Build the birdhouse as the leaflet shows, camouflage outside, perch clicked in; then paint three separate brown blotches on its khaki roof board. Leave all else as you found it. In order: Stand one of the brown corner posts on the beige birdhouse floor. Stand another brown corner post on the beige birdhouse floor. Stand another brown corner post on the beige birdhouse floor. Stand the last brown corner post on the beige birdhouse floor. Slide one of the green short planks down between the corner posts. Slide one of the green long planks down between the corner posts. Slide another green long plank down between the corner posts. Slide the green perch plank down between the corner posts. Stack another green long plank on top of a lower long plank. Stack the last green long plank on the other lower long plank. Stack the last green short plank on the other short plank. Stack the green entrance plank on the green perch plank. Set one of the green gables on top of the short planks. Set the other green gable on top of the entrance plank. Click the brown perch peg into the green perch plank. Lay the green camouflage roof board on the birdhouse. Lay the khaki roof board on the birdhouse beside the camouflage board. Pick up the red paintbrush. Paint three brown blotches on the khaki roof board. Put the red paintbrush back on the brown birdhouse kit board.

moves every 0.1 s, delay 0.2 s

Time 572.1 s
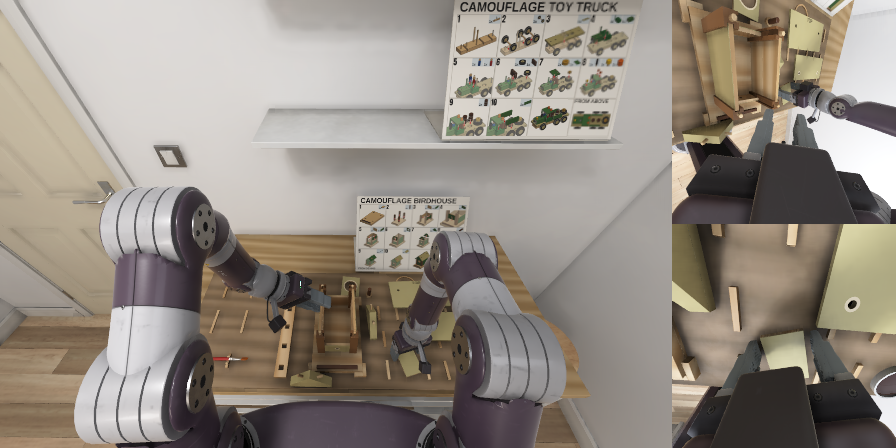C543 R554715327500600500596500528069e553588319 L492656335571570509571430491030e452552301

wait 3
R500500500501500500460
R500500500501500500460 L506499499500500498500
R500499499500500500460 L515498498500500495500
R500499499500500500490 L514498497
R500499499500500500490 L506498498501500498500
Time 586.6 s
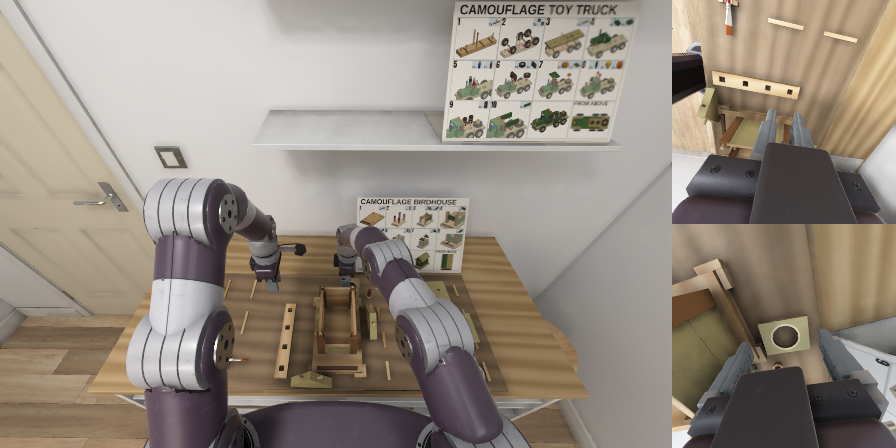C543 R511703387501600500510500600091e526607331 L455667357500600499500501600022e454557311

R500501498 L502499498500502499500
R501505499 L505498496501506497500
R502511499 L511496493502512494500
R502517499 L518494490503520490500
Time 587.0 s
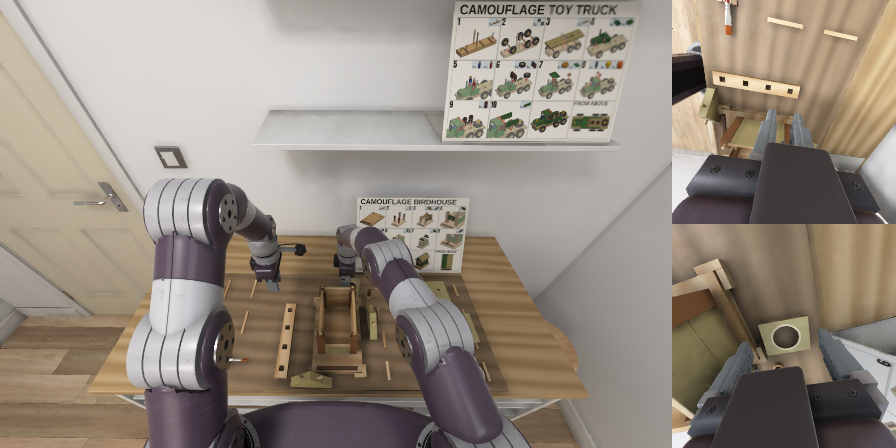C543 R511704387501600500510500600091e526607331 L455667357501600499502501600022e454557311

R502520499 L525492486505528486500
R502520499 L529491483507533483500
R501516499 L531489482510535482500
R501510499 L531488482513535482500
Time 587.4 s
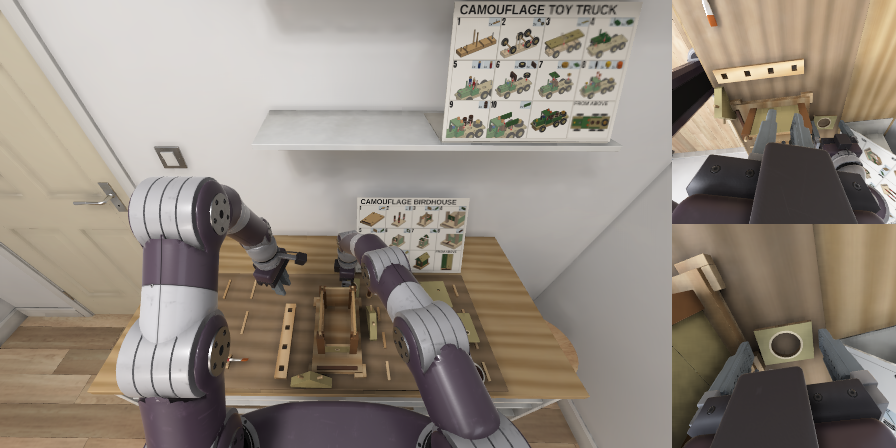C543 R512712387501600500510500600091e526613332 L464665352518598502534492594022e454554308

R501505499500500500460 L531488482515535482508
R501501499500500500460 L532489482517534482500
R500499499500501501460 L532488482520532483500e497499497
R500499499500501501490 L531488481523531483500e498500498
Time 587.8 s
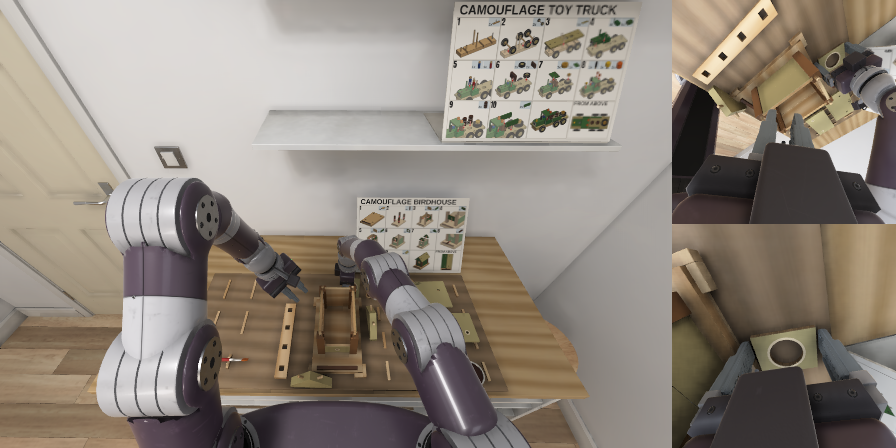C543 R512716387501600500510500600090e526619332 L475661346541591505567467566022e452551303

R500497499500500500490 L529488483523528484500e498503500
R501494499500500500490 L526489485521523486500e499504502
R501487499 L520491488517517489500
R500479498 L513494491512511492500
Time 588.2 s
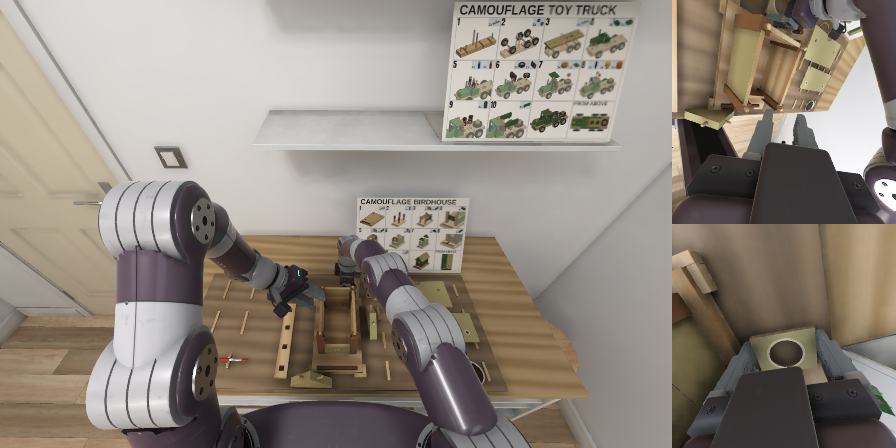C543 R512716387500600499510500599082e526618332 L490656338566575509574434511030e452551301

R500470497500499500500 L507496495507506495500
R500461497500499501500
R500457495
R500455494500500501500
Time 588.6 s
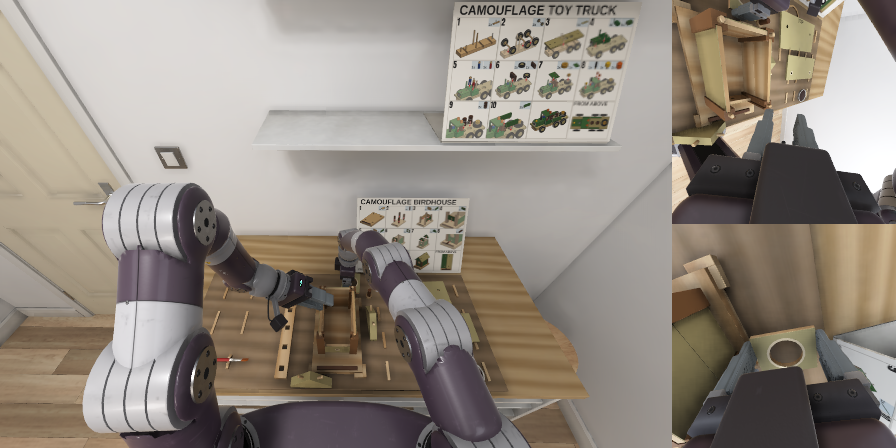C543 R512706387500600500510500600082e526610332 L494654336574567510567427490030e452552302

R500454493500499502500
R500455490500499504500
R499458485500499506500
R498463479500498509500
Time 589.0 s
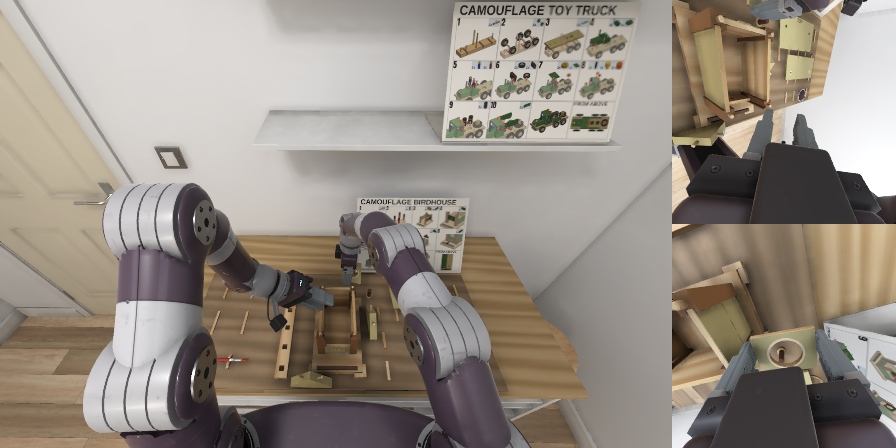C543 R512689385498600501509499600082e527593328 L494654336574566510567426490030e452552302

R497470472501497512500
R496478465502496515500
R495484459502496517500
R494487456503496519500
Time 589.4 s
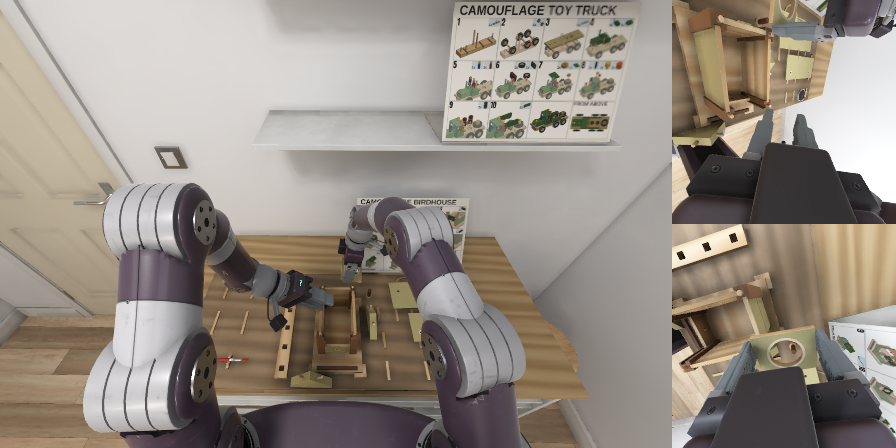C543 R510673375482598504507497600082e532576320 L494654336574566509567426490030e452552302

R494489456503496519500
R495490456504496519500
R495490457504496519500
R496490459504496518500
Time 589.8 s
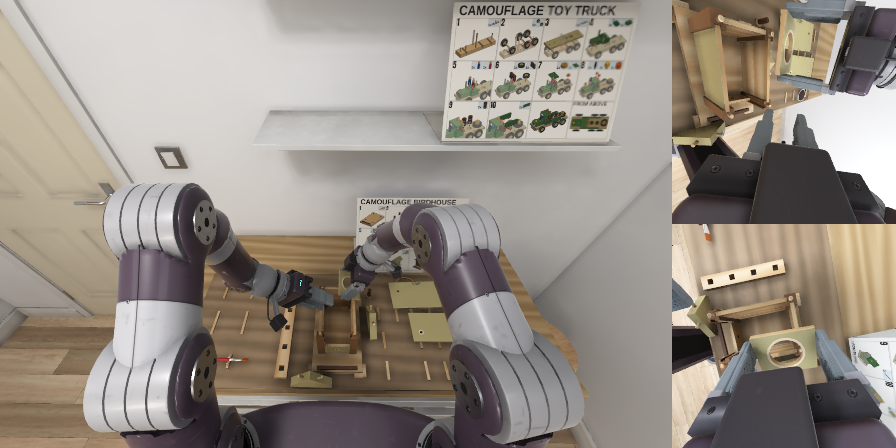C543 R508668357457590507502493600082e539565308 L494654336574566509567426490030e452552302

R497491466504497515500
R497493475503497511500
R498496484501498507500
R499498493
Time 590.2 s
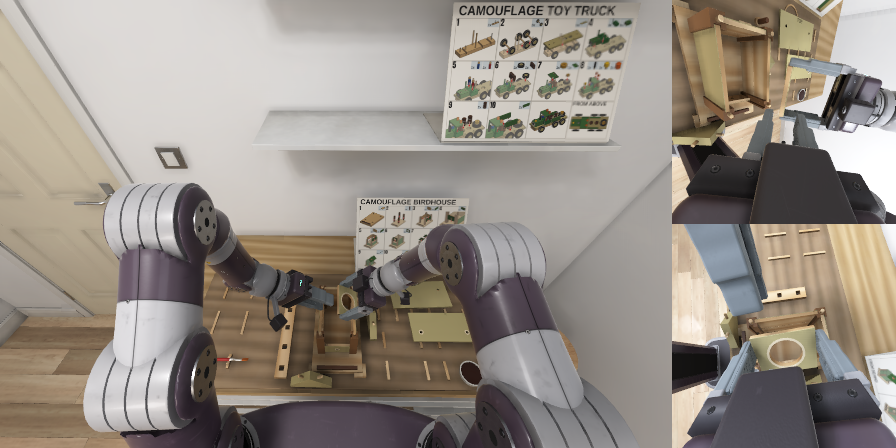C543 R506664342437577511501487599082e544562298 L494654336574566510567426490030e452552303

hold
hold
hold
L503501499
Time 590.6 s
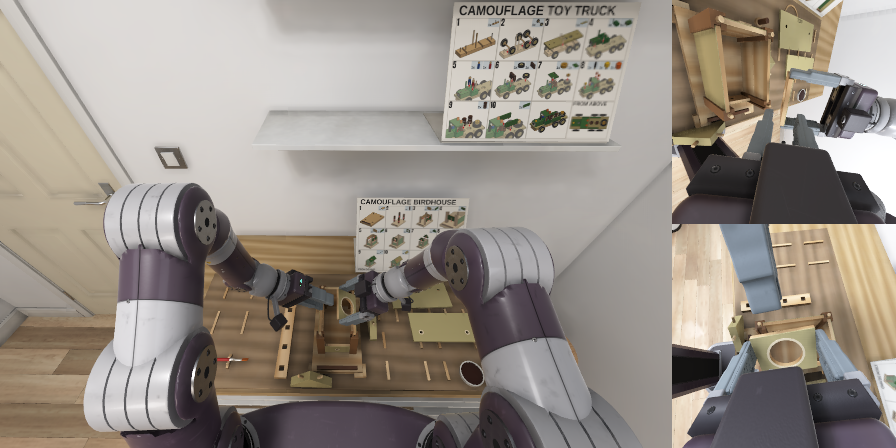C543 R506663339433574510500487599082e546562296 L494654336574566510567426490030e452552302

L506504499
L511508500499500500500
L515511501
L517513502
L516513501
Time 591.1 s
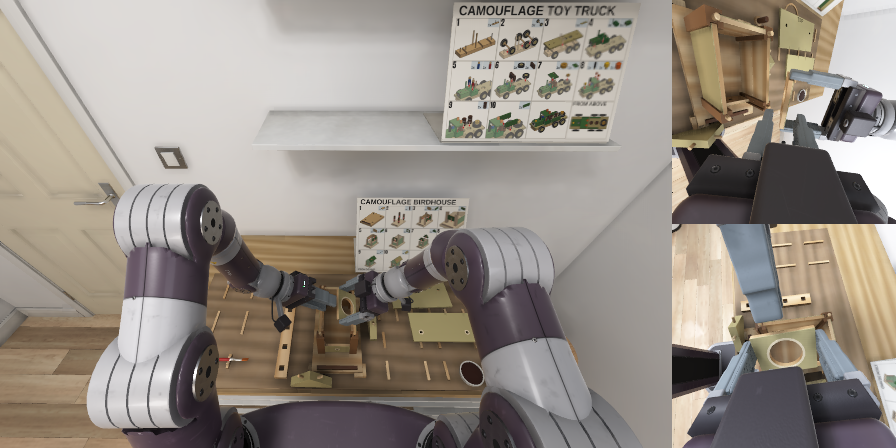C543 R506663339434574510500486599082e546562296 L497656336574566509567426491030e453554304

L512509500
L508505500500500500470
L504502499
L501501499
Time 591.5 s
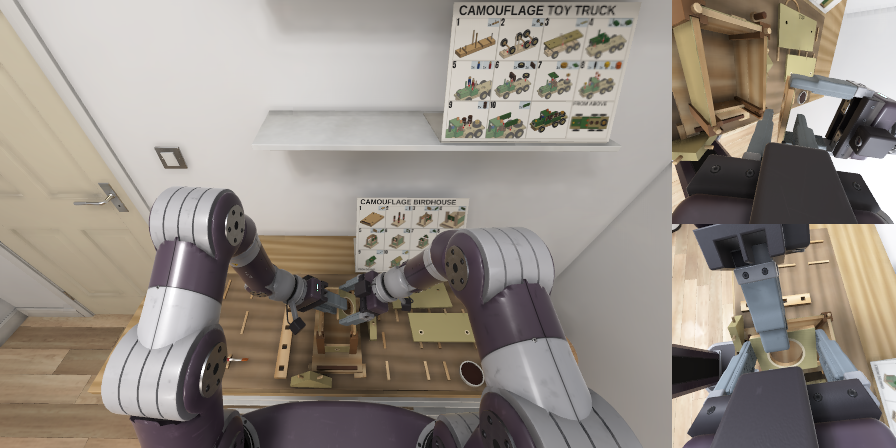C543 R505663339434574510500486599082e546562295 L503661337574567509567426491030e458558308

hold
R500499499500500500514
L500499499
hold
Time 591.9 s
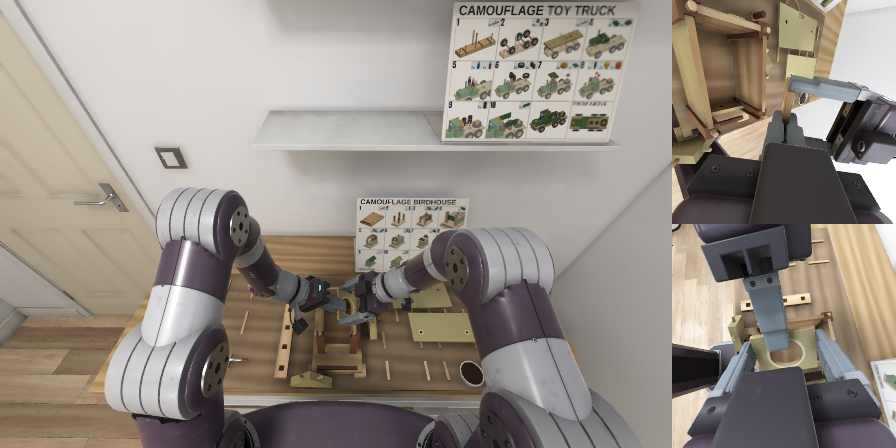C543 R506663339434574510500486599082e546562296 L504662337574567508567426491007e458559309

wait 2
R501498498
R504495498
R512492498 L500499499501501501500
R522489498 L500500498503503503500
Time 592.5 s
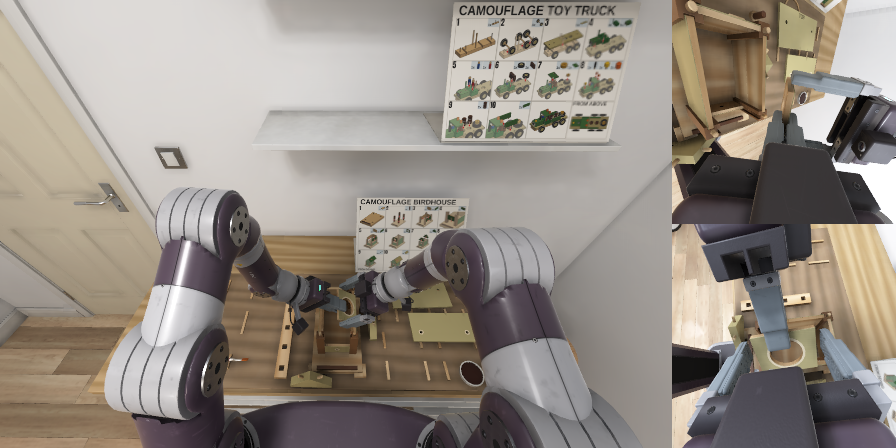C543 R506663339434574510500486599094e546562295 L504662337574567508567426491007e458559309

R535490499 L499501496507507507500
R545494501 L499502495512513511500
R550498502 L498502493515519516500
R550502502 L497503492517525520500
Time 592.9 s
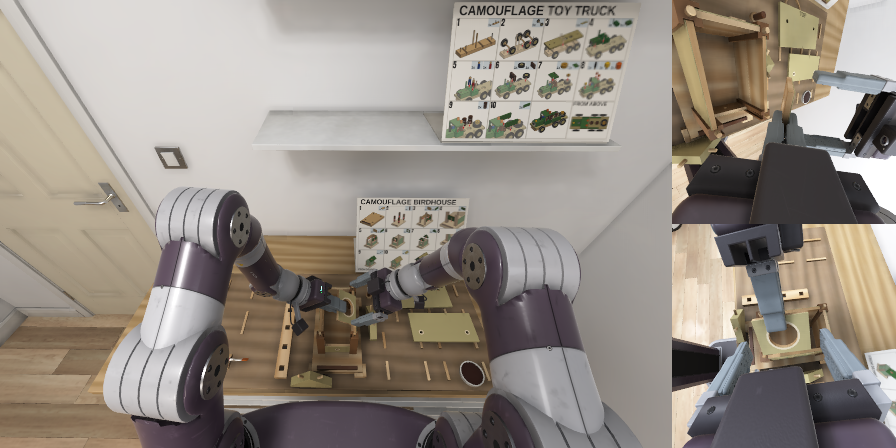C543 R515659339433574510500486599094e551560293 L504663337571570508570430484007e460557308

R539503501 L496503491518528521500
R526502500 L496503492516530522500
R513500500 L495502491514532522500
L495502491512533521500
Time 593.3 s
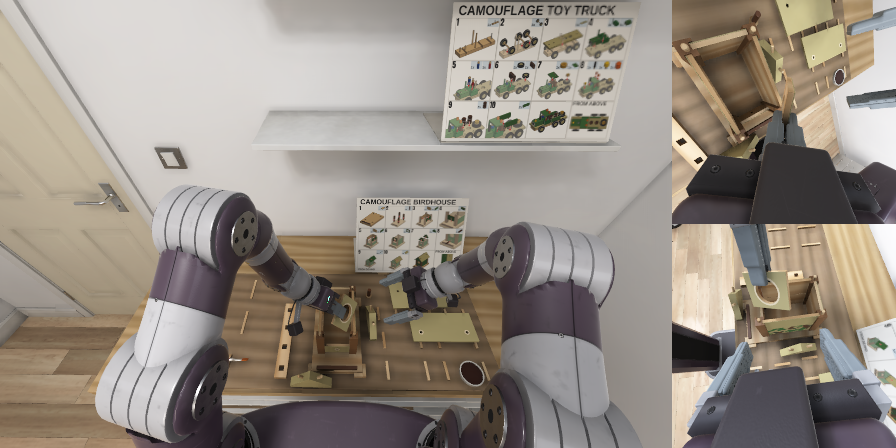C543 R535659340433573510500486599094e560561295 L503664334553585505572459444007e464553301

L495502491509534521500
R499500499 L495502492506534520500
L495503492504531519500
L496504493502527516500
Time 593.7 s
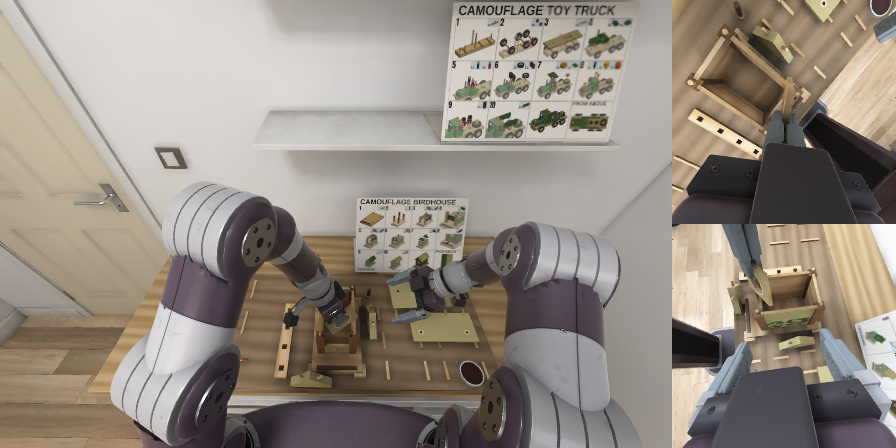C543 R538660340433574510500486599094e562561295 L501665330525597502543491410007e471549297

L497504495501520512500
L497504496500512507500
L498503497500505503500
hold
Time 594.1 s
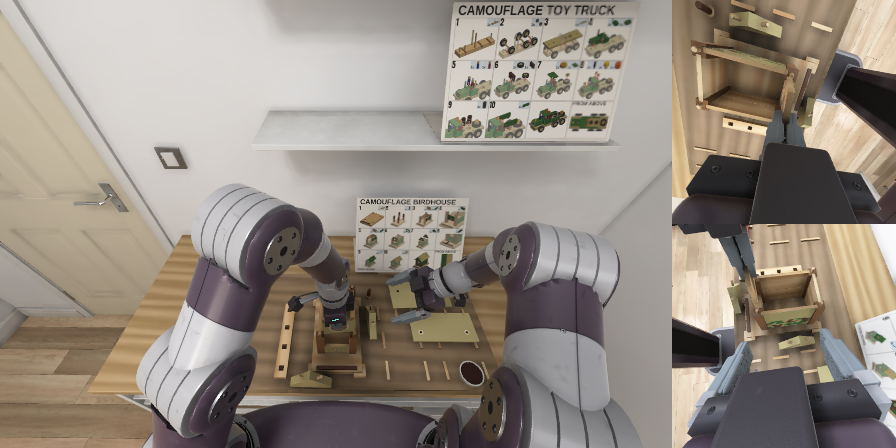C543 R538660340433574510500486599094e561561295 L499667328503600500505500400007e478550297

L499500499
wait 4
R498499499 L498499499
hold
hold
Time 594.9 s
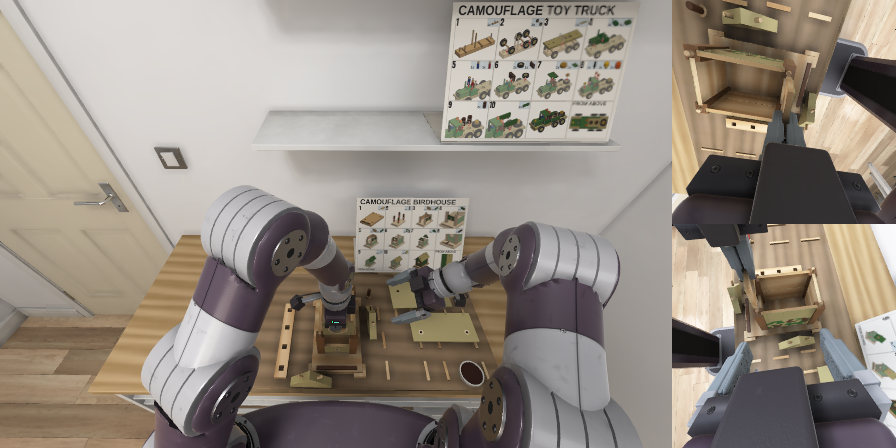C543 R538660340433574510500486599094e562561295 L499668327500600500500500400007e479551297

hold
L499500499
L499501499
L499503499500500501500
L499504500
